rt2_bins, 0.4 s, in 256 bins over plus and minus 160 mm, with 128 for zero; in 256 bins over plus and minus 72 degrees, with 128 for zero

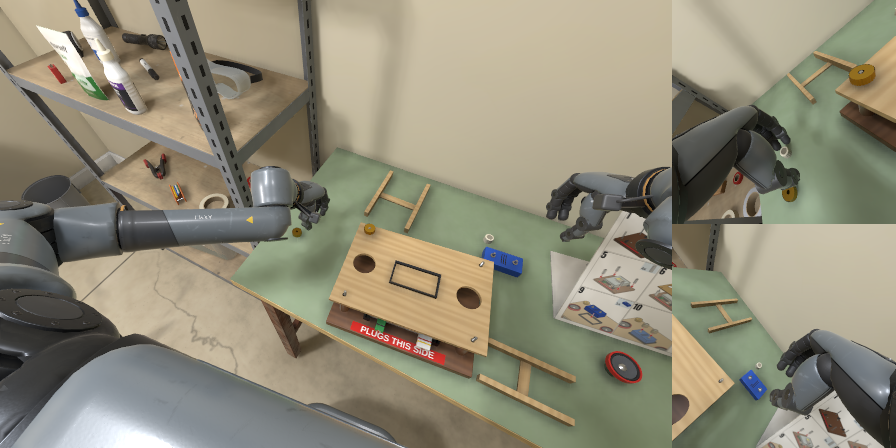R 543 -238 1082, -2 -1 -100, 98 22 -2, 30, tips 17 24 123, 26 70 124, 6 70 125, -13 40 67. L 544 235 895, 0 0 -100, -99 14 0, 39, tips 17 -19 123, 26 -74 125, 6 -75 124, -13 -40 67. Base. Camera 120 25 1493, 56 20 -80, 34 -94 0

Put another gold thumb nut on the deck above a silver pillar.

0 128 128 128 128 128 128 175 128 128 128 128 128 128 128 128 128 128 128 128 107 159 117 129 128 135 152 128 128 128 128 128 128 128 128 128 128 128 128 128 128 128
